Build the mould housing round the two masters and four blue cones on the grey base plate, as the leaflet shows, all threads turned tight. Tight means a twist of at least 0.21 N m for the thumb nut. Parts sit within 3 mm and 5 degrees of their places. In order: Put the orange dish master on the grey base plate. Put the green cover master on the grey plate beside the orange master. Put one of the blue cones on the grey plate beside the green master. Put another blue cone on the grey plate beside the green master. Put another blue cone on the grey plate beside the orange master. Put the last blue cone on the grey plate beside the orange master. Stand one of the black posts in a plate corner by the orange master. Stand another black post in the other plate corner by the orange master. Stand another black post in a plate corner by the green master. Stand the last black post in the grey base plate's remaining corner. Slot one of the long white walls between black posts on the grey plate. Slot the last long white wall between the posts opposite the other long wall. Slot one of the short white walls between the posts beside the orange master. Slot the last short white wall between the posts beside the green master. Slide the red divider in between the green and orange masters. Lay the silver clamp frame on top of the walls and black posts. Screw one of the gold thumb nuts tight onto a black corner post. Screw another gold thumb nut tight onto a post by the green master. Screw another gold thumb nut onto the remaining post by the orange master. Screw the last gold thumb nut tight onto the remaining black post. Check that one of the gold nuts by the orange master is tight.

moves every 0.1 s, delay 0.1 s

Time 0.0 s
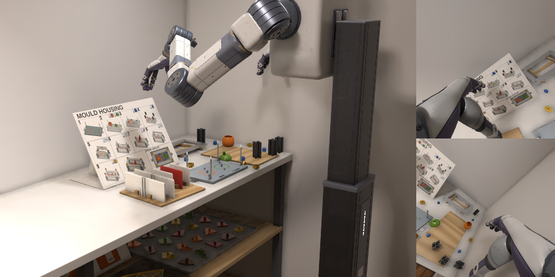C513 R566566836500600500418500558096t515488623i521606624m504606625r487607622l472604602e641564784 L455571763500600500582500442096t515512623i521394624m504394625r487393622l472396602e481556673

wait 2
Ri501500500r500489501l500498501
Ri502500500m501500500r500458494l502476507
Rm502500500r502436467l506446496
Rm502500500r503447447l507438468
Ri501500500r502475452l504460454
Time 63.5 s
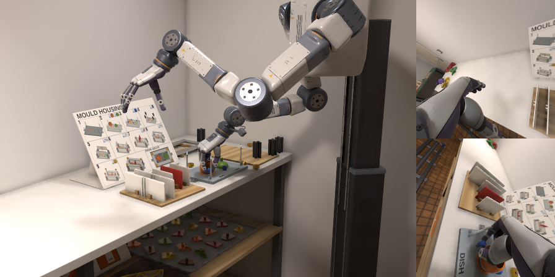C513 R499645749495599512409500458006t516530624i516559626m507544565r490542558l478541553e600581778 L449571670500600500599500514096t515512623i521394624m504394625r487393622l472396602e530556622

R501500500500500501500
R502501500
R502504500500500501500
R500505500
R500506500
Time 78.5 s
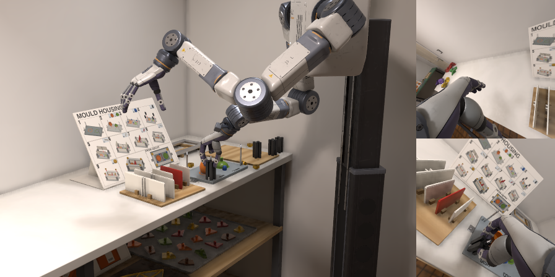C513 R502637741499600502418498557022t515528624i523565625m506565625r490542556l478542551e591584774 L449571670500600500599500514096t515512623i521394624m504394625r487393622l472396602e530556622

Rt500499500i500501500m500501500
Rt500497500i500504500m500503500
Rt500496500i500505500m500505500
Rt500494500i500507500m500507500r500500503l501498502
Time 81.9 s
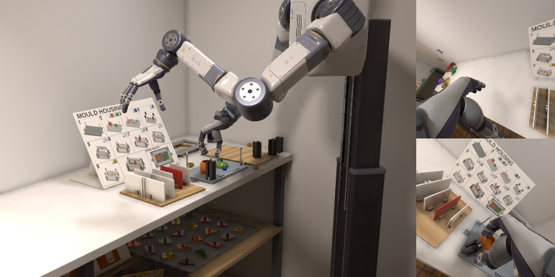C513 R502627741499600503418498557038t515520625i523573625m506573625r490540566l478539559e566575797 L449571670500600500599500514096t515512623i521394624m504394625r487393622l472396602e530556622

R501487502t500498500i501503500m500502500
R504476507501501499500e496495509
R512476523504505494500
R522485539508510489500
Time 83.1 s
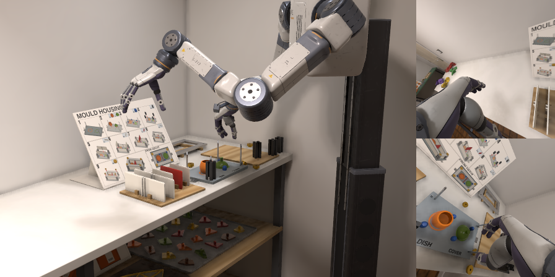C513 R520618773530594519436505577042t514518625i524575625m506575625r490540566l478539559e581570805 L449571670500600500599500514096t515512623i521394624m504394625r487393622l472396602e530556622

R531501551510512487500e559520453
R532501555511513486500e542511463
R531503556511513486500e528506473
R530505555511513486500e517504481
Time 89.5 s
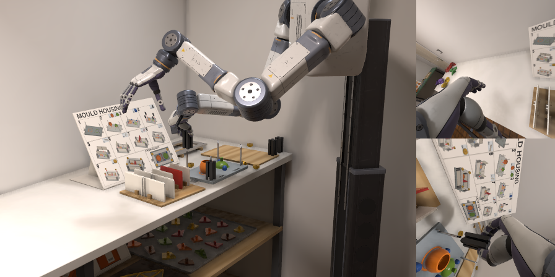C513 R478613756541570558418500558022t515529624i524566626m506565625r490542556l478542551e551583753 L449571670500600500599500514096t515512623i521394624m504394625r487393622l472396602e530556622

hold
R501500500
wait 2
R500501500499500500500
R500502500498500500500
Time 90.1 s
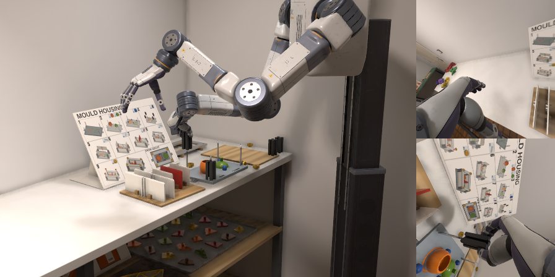C513 R478613756541570558418500558022t515529624i524566626m506565625r490542556l478542551e551583753 L449571670500600500599500514096t515512623i521394624m504394625r487393622l472396602e530556622

R501504500498500500500
R501505500
R500505500
R499505500
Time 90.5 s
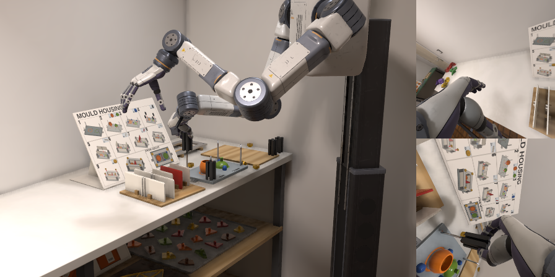C513 R479615756541571557418502558022t515529624i524566626m506565625r490542556l478542551e552583753 L449571670500600500599500514096t515512623i521394624m504394625r487393622l472396602e530556622

R500505500
R500505500
R500504500
hold
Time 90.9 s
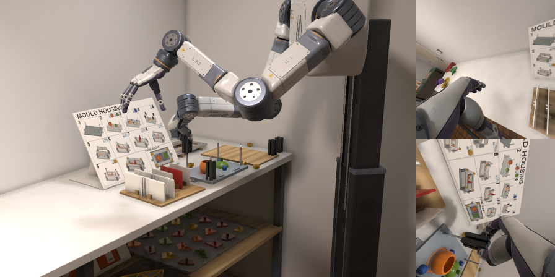C513 R479617756541571557418502557022t515529624i523566626m506565625r490542556l478542551e552583753 L449571670500600500599500514096t515512623i521394624m504394625r487393622l472396602e530556622

hold
hold
R500511500
R500522500
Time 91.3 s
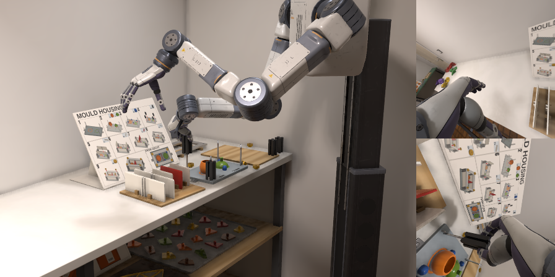C513 R478619756541571557418501558022t515529624i523566626m506565625r490542556l478542551e552583753 L449571670500600500599500514096t515512623i521394624m504394625r487393622l472396602e530556622

R500530500
R500531499
R500528499
R500524499
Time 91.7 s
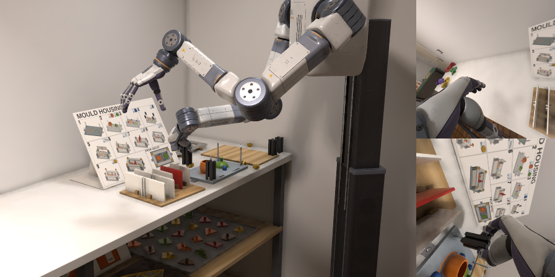C513 R478631756541571557418502558022t515529624i523566626m506565625r490542556l478542551e552583751 L449571670500600500599500514096t515512623i521394624m504394625r487393622l472396602e530556622

R500517499
R501511500
R501508500
R501508499
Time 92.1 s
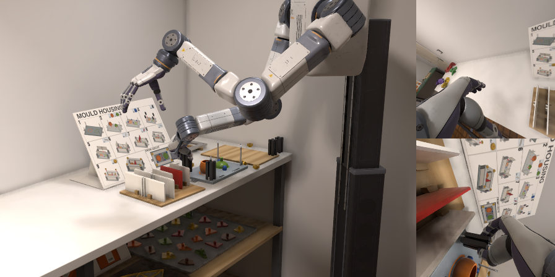C513 R478637756541571557418501558022t515529624i523566626m506566625r490542556l478542551e552583750 L449571670500600500599500514096t515512623i521394624m504394625r487393622l472396602e530556622

R500505499
hold
hold
Rt501517495i500491497m499491497r500501500
R500499500t500506499i500497499m500497499r500501500
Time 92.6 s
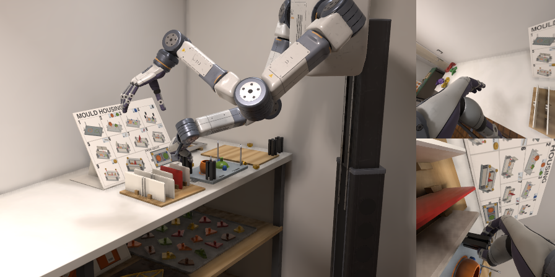C513 R478638756541571557418501558022t515529624i524566626m506566625r490542556l478542551e552583750 L449571670500600500599500514096t515512623i521394624m504394625r487393622l472396602e530556622

Rt500499500i500501500m500501500r500499500
Rt500497500i499503500m500503500r500499500
Rt500495500i499505500m500505500
Rt500493500i500507500m500507500r500499504l500498504
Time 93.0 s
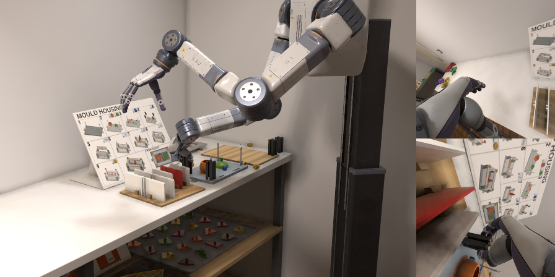C513 R478638756541571557418502557028t515525624i523569626m506569626r490542556l478542551e552583750 L449571670500600500599500514096t515512623i521394624m504394625r487393622l472396602e530556622

Ri500504500m500505500l500499503
R500500500t500497500m500502500r500499507l501498506
Rr500499505l500499503
R500499500r500500504
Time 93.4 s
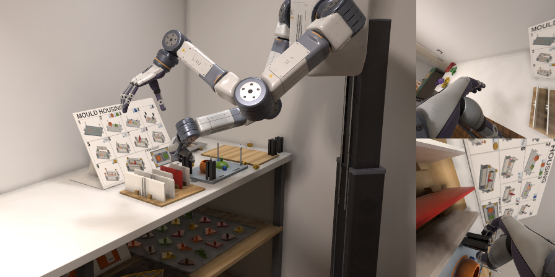C513 R478638756541571557418502558038t515520625i523573626m506573626r490540563l479540556e552583750 L449571670500600500599500514096t515512623i521394624m504394625r487393622l472396602e530556622

Rr500500502l500500502
Rr500500502
hold
R500500500l500500502
hold
R500498500
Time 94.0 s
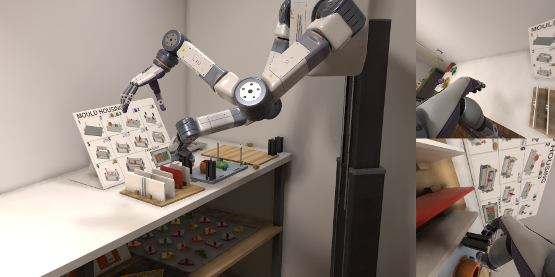C513 R478637756541571557418502558038t515520625i523573626m506573626r490540566l478539559e552583750 L449571670500600500599500514096t515512623i521394624m504394625r487393622l472396602e530556622

R500490500l501500501e500501505
R500480500
R500470500
R500464500
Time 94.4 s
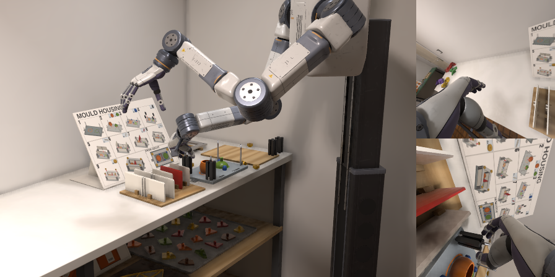C513 R478630756541571557418501557038t515520625i523573626m506573626r490540566l479539560e552584752 L449571670500600500599500514096t515512623i521394624m504394625r487393622l472396602e530556622

R500469500
R500478500
R500488500
hold
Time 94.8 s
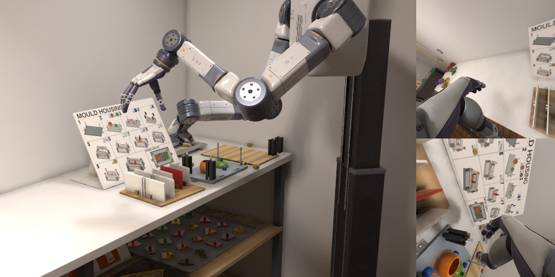C513 R479620756541572557418502557038t515520625i523573626m506573626r490540566l479539560e552584753 L449571670500600500599500514096t515512623i521394624m504394625r487393622l472396602e530556622

hold
hold
R499500500 B501501496
B504503486
B507507472
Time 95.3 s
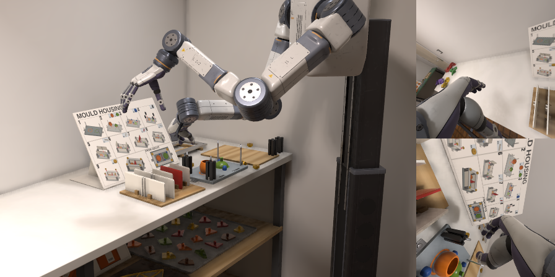C513 R479620757542571556419501558038t515520625i523573626m506573626r490540566l479539560e552584753 L449571671500600500599500513096t515512623i521394624m504394625r487393622l472396602e528556622

L498501501 B510511457
B513514444
B514517435
B514520429
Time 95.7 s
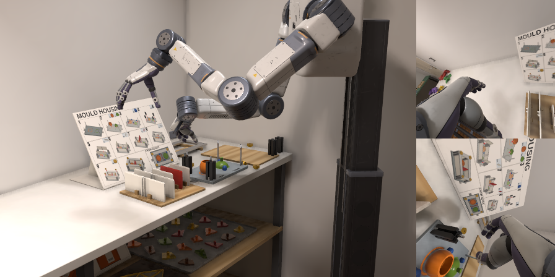C513 R483620768549571550427502569038t515520625i523573626m506573626r490540566l479539560e557584754 L442571687500600500600500500096t515512623i521394624m504394625r487393622l472396602e513556629

B514522425
B513522427
B511521432
B509519439
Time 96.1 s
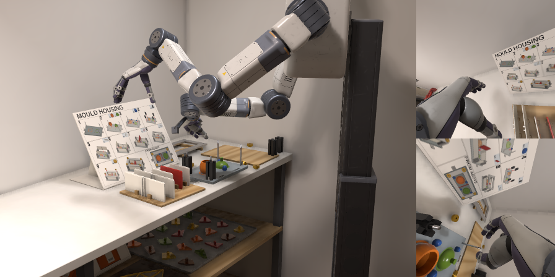C513 R495620782558572538444502583038t515520625i523573626m506573626r490540566l479539560e564584752 L438571712500600500598500478096t515512623i521394624m504394625r487393622l472396602e495556639

B507516448
B504512461
B502507476
hold
